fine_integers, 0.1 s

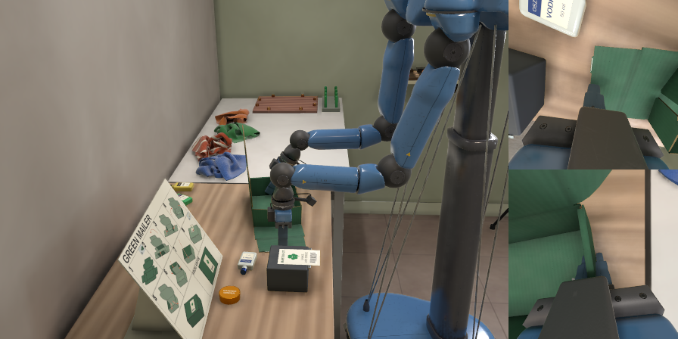R 534 -200 25, 53 1 -85, 3 -100 0, 13. L 515 188 30, 2 0 -100, -4 -100 0, 0. Base. Camera 617 1572 871, -2 -92 -39, -100 4 -4
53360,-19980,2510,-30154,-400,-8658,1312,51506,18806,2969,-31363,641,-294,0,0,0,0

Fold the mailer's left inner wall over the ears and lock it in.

53539,-19959,1674,-30044,-413,-8935,404,51874,20774,1948,-31015,729,50,0,5,-4,2
